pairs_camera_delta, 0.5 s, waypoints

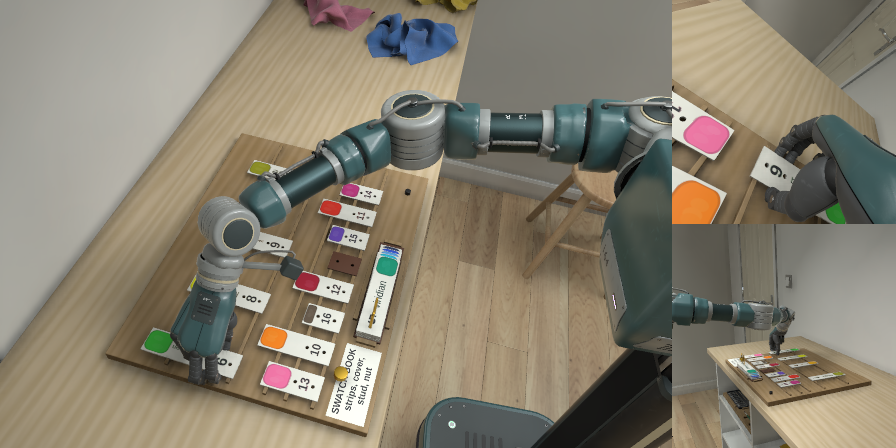R -181 208 840, -8 65 75, -30 71 -64, 35, tips 15 21 124, 24 71 125, 6 71 125, -10 40 63, -21 39 56. Base. Camera 815, 7 -65 -75

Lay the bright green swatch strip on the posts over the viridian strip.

position x=+24 y=-31 z=-23 rotation rx=-0.6 ry=+8.6 rz=+10.4 grip=-15 thumb thumb_x=+1 thumb_y=+18 thumb_z=-4 index index_x=-1 index_y=-10 index_z=-2 middle middle_x=+0 middle_y=-7 middle_z=-2 ring ring_x=+0 ring_y=+0 ring_z=-4 little little_x=+0 little_y=+1 little_z=-4 | base forward=+0 left=+0 turn_left=+0.0
